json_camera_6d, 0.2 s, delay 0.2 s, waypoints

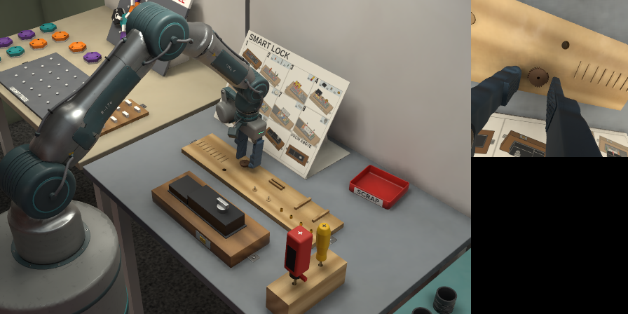R 20 -7 1846, -8 74 67, -66 -54 52, 42. Camera 1158, -1 -80 -61
{"arm": {"position": [0.020, -0.007, 1.846], "rotation": [-0.750, 0.398, -0.529, -0.657, -0.544, 0.522], "gripper": 0.042}}

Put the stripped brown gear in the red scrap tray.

{"arm": {"position": [0.022, 0.003, 1.852], "rotation": [-0.751, 0.398, -0.527, -0.656, -0.540, 0.527], "gripper": 0.042}}
